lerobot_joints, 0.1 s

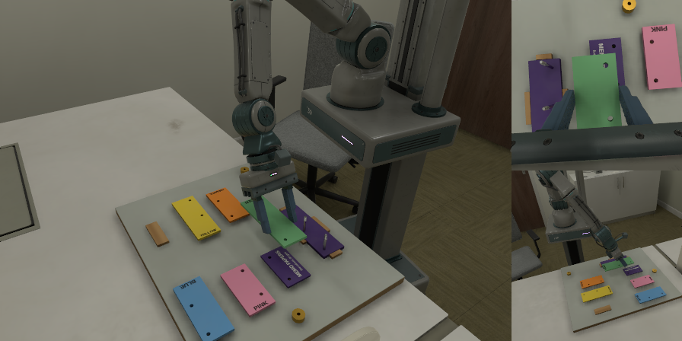R joints 1 49 35 114 3 16 101, 458 308 99, -6 45 -89, 99 15 1, 57. Torso joints 548. Base. Camera 754 865 645, -33 -77 -55, -92 40 0
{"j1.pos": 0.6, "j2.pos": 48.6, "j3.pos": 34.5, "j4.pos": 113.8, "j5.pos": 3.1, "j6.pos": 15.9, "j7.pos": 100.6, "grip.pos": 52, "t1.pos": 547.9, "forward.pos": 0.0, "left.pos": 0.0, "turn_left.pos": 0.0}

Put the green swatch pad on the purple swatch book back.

{"j1.pos": 0.3, "j2.pos": 47.4, "j3.pos": 35.0, "j4.pos": 116.9, "j5.pos": 3.8, "j6.pos": 13.6, "j7.pos": 100.9, "grip.pos": 45, "t1.pos": 547.9, "forward.pos": -0.2, "left.pos": 0.0, "turn_left.pos": 0.0}
